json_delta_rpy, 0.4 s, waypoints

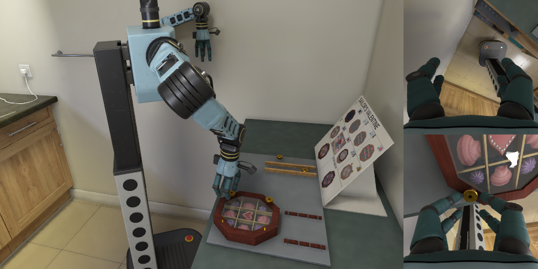R 214 -331 65, -6 6 -100, -69 -72 0, 32, tips 18 -24 131, 19 24 131, -19 24 131, -19 -24 131. L 322 359 376, 0 0 -100, 0 -100 0, 106, tips 19 61 131, 19 -61 131, -19 -61 131, -19 61 131. Base. Camera -32 -1072 662, 20 87 -44, 97 -24 -4

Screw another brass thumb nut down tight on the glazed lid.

{"right": {"position": {"x": -4.6, "y": -16.7, "z": 0.0}, "rotation": {"roll": 0.1, "pitch": 0.1, "yaw": 58.4}, "thumb": {"thumb_x": 0.0, "thumb_y": -0.7, "thumb_z": -0.2}, "index": {"index_x": 0.0, "index_y": -0.1, "index_z": 0.1}, "middle": {"middle_x": 0.0, "middle_y": -0.5, "middle_z": 0.1}, "ring": {"ring_x": 0.0, "ring_y": 0.4, "ring_z": 0.1}}, "left": {"position": {"x": 0.1, "y": 0.0, "z": 0.0}, "rotation": {"roll": -0.1, "pitch": 0.0, "yaw": 0.0}, "thumb": {"thumb_x": 0.1, "thumb_y": -0.1, "thumb_z": 0.0}, "index": {"index_x": 0.0, "index_y": -0.1, "index_z": 0.0}, "middle": {"middle_x": 0.0, "middle_y": -0.2, "middle_z": 0.0}, "ring": {"ring_x": 0.0, "ring_y": -0.4, "ring_z": -0.2}}, "base": {"forward": 0.0, "left": -0.1, "turn_left": 0.0}}
